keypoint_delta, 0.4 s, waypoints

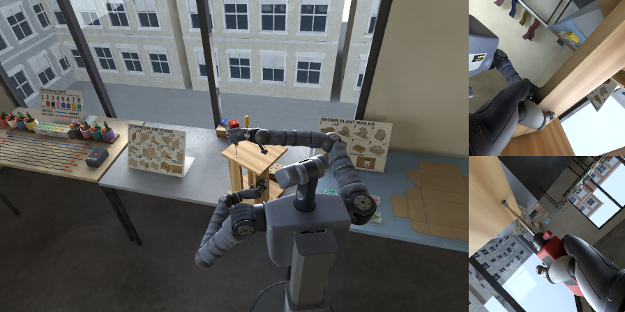R -84 940 1234, -27 10 96, -92 27 -29, 0, tips 23 33 125, 21 47 113, 5 33 94, -8 32 94, -27 43 104. L 51 1224 1126, 56 -25 79, -82 -1 57, 11, tips 15 -32 124, 21 -58 125, 3 -59 125, -13 -58 121, -28 -56 108. Base. Camera 2225, -5 67 74, 100 8 0

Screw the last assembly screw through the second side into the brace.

R497509499507503501506503502t497520495i499485491m501493483r502494491l510493495 L501500499508500494489500507t507448463i498527486m501511496r502504499l500502499
